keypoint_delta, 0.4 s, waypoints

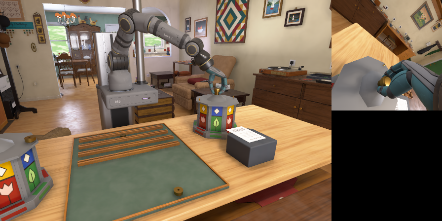R 225 196 847, 0 100 -5, 100 0 0, 16, tips 13 23 104, 18 53 105, 4 50 106. Base. Camera 381, -1 32 95, 100 2 0

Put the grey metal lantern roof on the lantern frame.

R499500500456500500546499500t499475500i501530501m500526502 B500500500
